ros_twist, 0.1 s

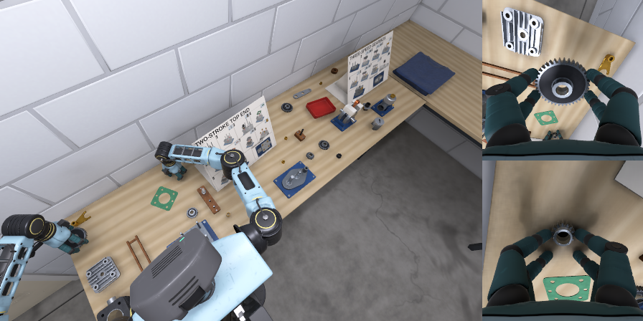R 569 -120 15, 0 0 -100, -87 -50 0, 31, tips 19 -23 131, 19 25 131, -19 24 131, -19 -23 131. L 472 318 180, 0 0 -100, 95 31 0, 65, tips 19 40 130, 19 -41 131, -19 -42 131, -19 42 131. Base. Camera 23 -64 1068, 35 -31 -88, -60 -80 4

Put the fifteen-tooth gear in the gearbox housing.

right_twist: {linear: {x: 0.000, y: 0.000, z: 0.000}, angular: {x: 0.00, y: 0.00, z: 0.00}}
right_gripper: {position: 0.015}
right_thumb: {thumb_x: 0.000, thumb_y: 0.010, thumb_z: -0.009}
right_index: {index_x: 0.000, index_y: -0.039, index_z: -0.018}
right_middle: {middle_x: 0.000, middle_y: -0.034, middle_z: -0.019}
right_ring: {ring_x: 0.000, ring_y: 0.048, ring_z: -0.019}
left_twist: {linear: {x: 0.000, y: 0.000, z: 0.000}, angular: {x: 0.00, y: 0.00, z: 0.00}}
left_gripper: {position: 0.050}
left_thumb: {thumb_x: 0.000, thumb_y: 0.000, thumb_z: 0.000}
left_index: {index_x: 0.000, index_y: 0.000, index_z: 0.000}
left_middle: {middle_x: 0.000, middle_y: 0.000, middle_z: 0.000}
left_ring: {ring_x: 0.000, ring_y: 0.000, ring_z: 0.000}
cmd_vel: {linear: {x: 0.000, y: 0.000}, angular: {z: 0.00}}
